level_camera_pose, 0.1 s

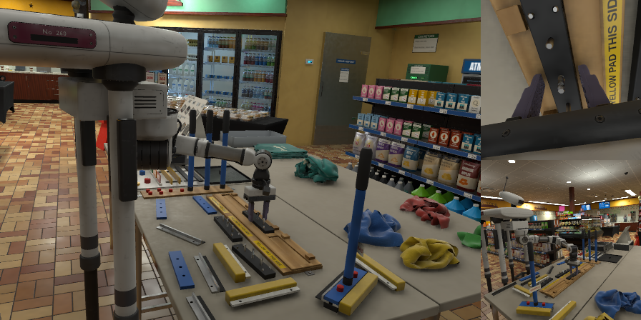R 101 546 1347, -1 100 -1, -91 -1 -40, 47. Base. Camera 583, 2 24 97, 100 -6 0
R525636587499600499409499460047 B500500500

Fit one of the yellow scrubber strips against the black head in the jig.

R526629586499600499410499456047
